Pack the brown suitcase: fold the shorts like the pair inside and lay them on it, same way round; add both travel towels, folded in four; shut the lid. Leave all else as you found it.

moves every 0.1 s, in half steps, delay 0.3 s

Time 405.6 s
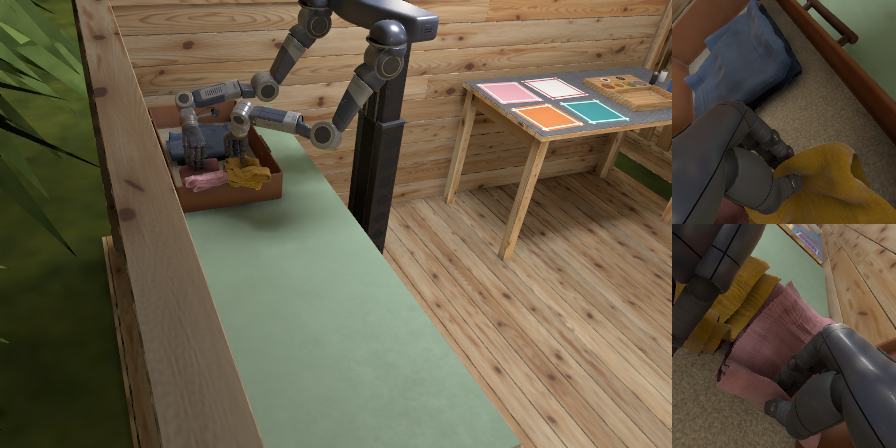C535 R401767705509597478537476411004t516527624i521547625m504547625r487547622l472549610e452713768 L435767721506599486538485409003t515471624i521453625m504453625r487453622l472414610e511713676

R491510531 L489510531
R491508531 L489508531
R489506533 L489506533
R489504533 L489504535
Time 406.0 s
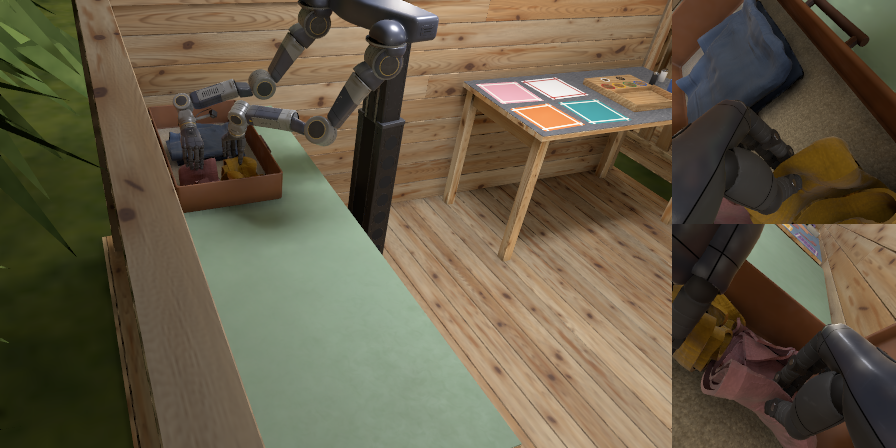C535 R398771712510596476537474411004t516528624i521547625m504547626r487547622l472549610e449711771 L432771728506599484538483409003t515471624i521453625m504453625r487453622l472414610e505710681

R489502533 L489504535
R491502533 L489502535
R489500533504500502500 L489500533502500500500
R489498531 L489500533
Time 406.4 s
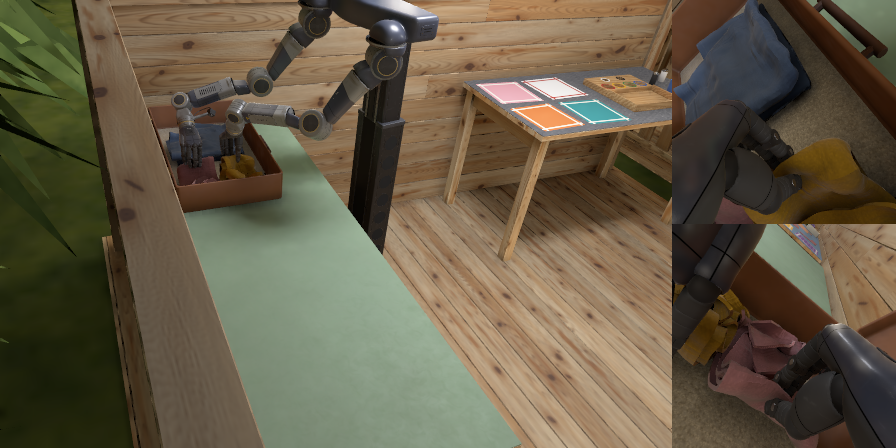C535 R395773718510596476537474411004t516528624i521547625m504547626r487547622l472549610e447710772 L429772735506599484538483409003t515471624i521453625m504453625r487453622l472414610e502708685

R491498531504500502500 L489500533504500502500
R491500531504500502500 L491498533
R491498531504500502500 L491498531502500502500
R494498523504500500500 L492498525502500502500
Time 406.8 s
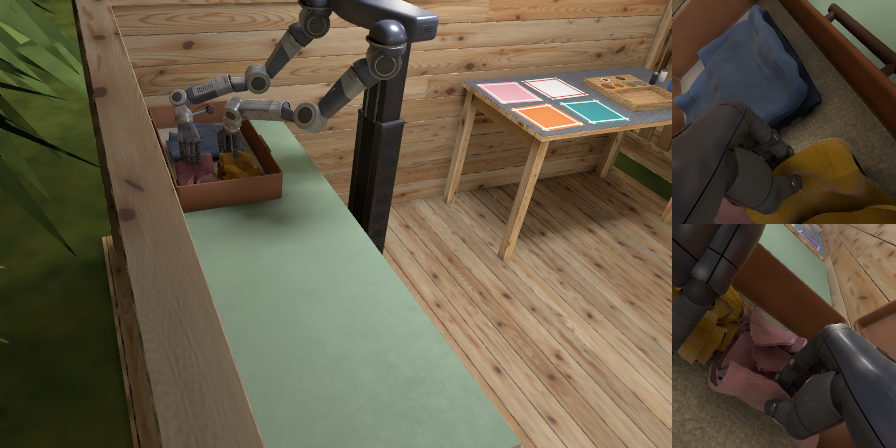C535 R392774726509597477537475411004t516528624i521547625m504547626r487547622l472549610e445708775 L426773742506599485538483409003t515471624i521453625m504453625r487453622l472414610e498705691

R496498516 L496498518
L499498508
R504496502502500502500
hold
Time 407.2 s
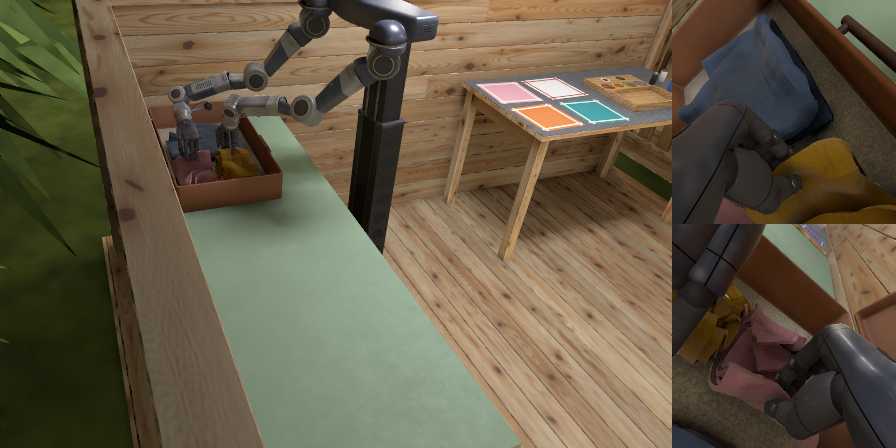C535 R389774732509598480538478410004t516527624i521547625m504547626r487547622l472549610e442707778 L423773750505599487538486409003t515471624i521453625m504453625r487453622l472414610e494701698

R504498498
hold
hold
hold
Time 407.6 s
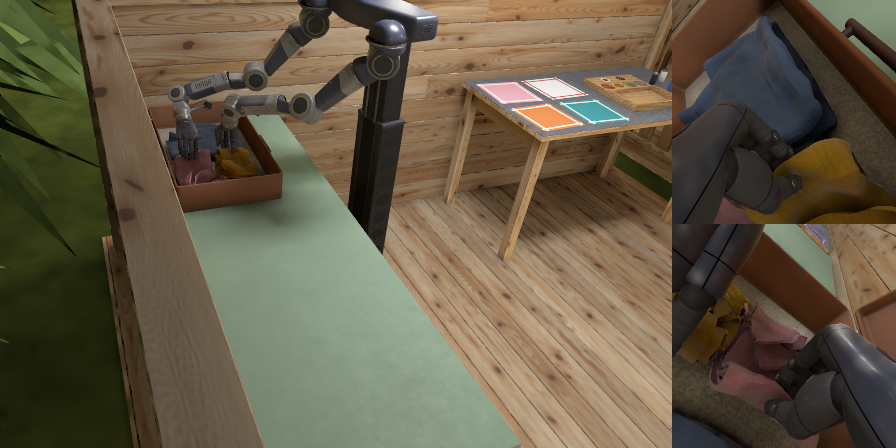C535 R389774733508598481538479410004t516527624i521547625m504547626r487547622l472549610e443707778 L422773750505599487538486409003t515471624i521453625m504453625r487453622l472414610e494701698

hold
hold
R506496497 L506498497
R507496495 L509498495
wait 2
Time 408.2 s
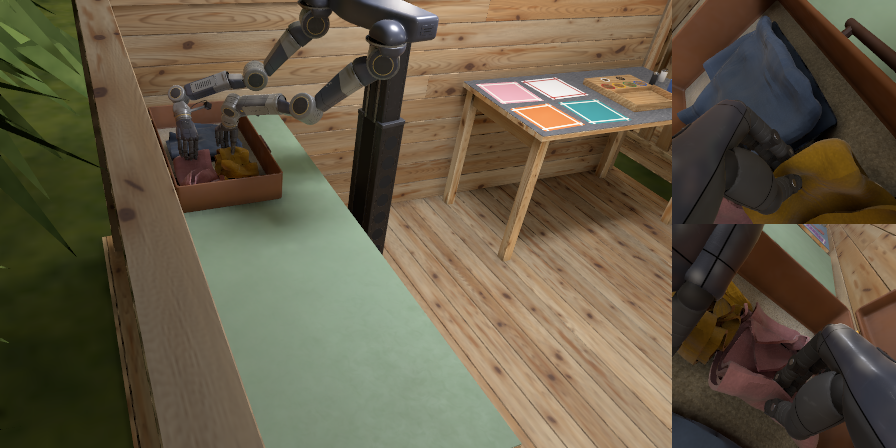C535 R389774733508598481538479410004t516527624i521547625m504547626r487547622l472549610e443707778 L422773750505599487538486409003t515471624i521453625m504453625r487453622l472414610e494701698

hold
R504490496 L504490496
R507482493 L507482493502500500500
R509472487502500500500 L510472485
